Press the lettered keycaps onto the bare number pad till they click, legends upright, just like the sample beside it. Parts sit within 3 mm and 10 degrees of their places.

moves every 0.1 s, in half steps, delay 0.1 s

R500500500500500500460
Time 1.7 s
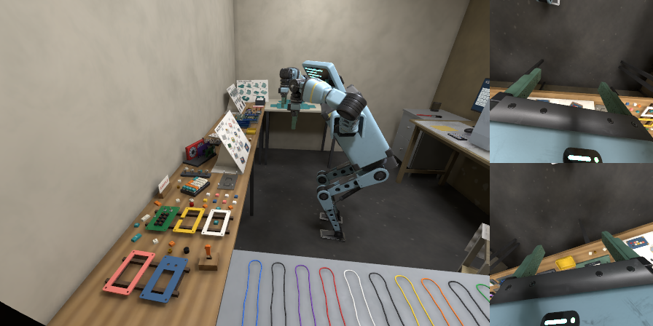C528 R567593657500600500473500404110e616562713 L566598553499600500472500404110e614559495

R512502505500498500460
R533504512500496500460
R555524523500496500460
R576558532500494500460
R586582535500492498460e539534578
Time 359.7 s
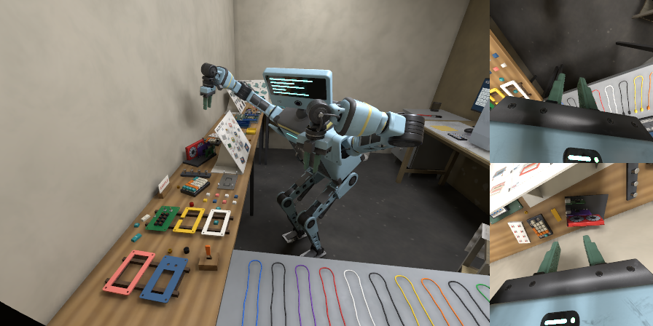C528 R439579584483598506469501405045e493564632 L557600428501600500573500431026e631563425

R507474383505504518500
R507482383505504518500
R505492384507502520500
R503500386507502522500
R500508404505500520500e514490423
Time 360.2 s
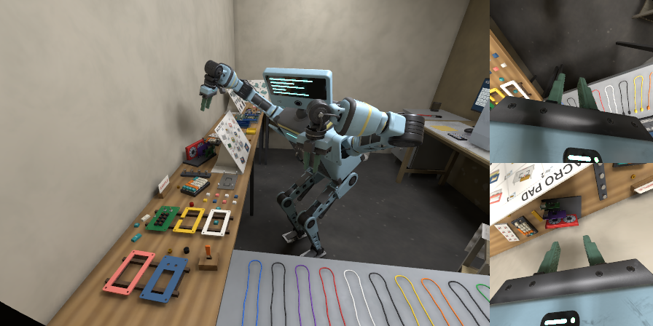C528 R441574551467593513465501406045e493557607 L557600428500600500573500431026e631563425

R498512426505500516500
R497512454503500512500
R499510474502498508500
R499506488
R500502496
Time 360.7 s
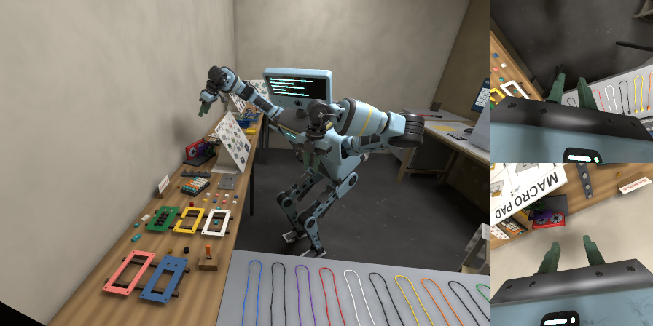C528 R441576536456588516465500406045e496556592 L557600428500600500573500431026e631563425

hold
hold
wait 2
B503503501
B509507501
B515511502
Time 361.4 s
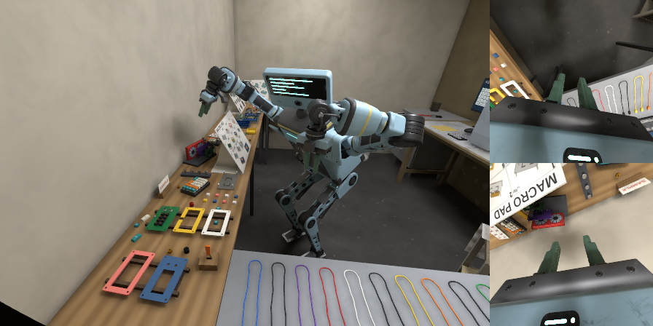C528 R440576536456588516466500406045e495556591 L557600428500600500573500432026e631563425

B521516504
B527521505
B532525505
B535528506
B539530507
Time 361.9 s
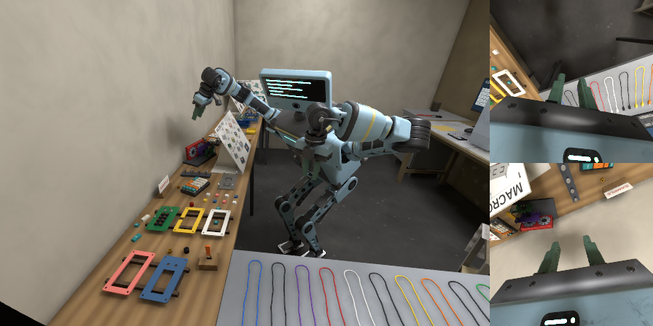C528 R434576519456588515467500406045e488556575 L552600413500600500574500433026e626563411

B542533507
B545535508
B546536508
B547537508
B547537508
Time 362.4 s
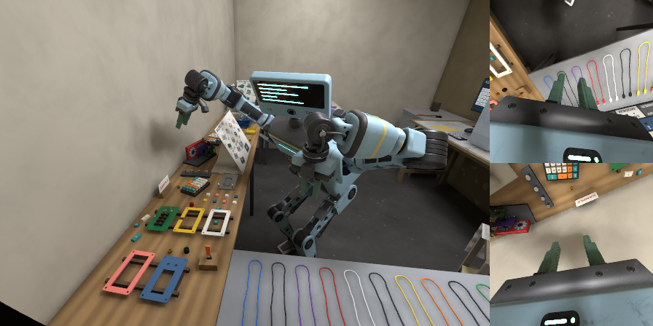C528 R423576486455588514470500405045e475556544 L543600383500600500576500435026e618563384

B546536508
B545535508
B542533508
B539531507
B535528506
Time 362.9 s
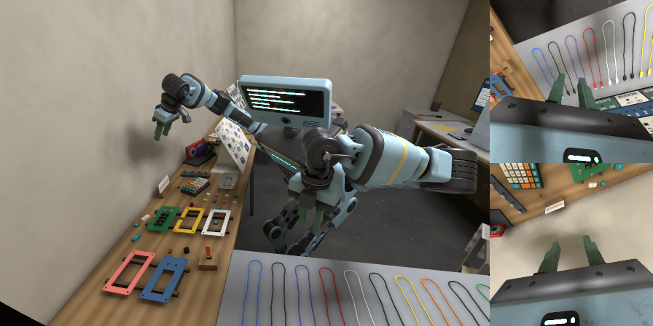C528 R412577451455588513473500404045e463556511 L536600352500600500578500437026e610563355

B531524505
B526520504
B520516504
B514511503
B509506501
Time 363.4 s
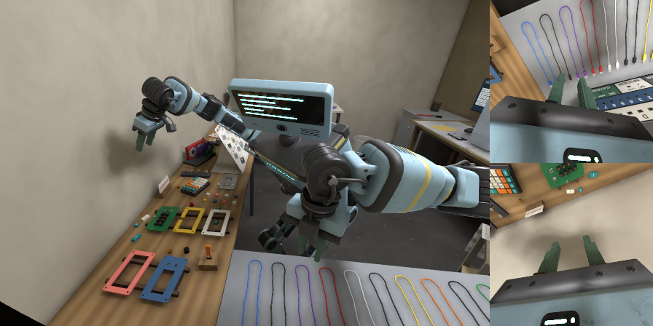C528 R405577429455588512475500403045e455556490 L531600332501600500579500439026e606563337

hold
hold
hold
hold
hold
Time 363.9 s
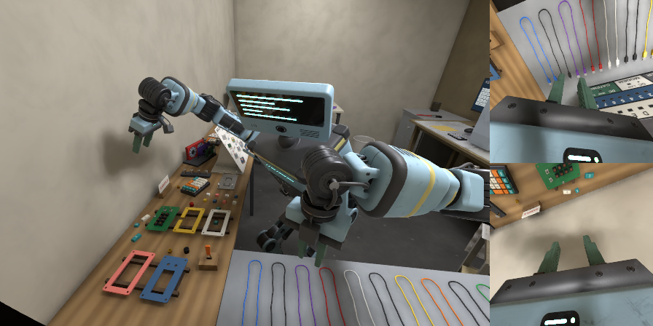C528 R404576427455588512475500403045e454556487 L530600330500600500579500439026e605563334

hold
hold
R494524502498502496500
R486556503498506492500
R478590505497508488500
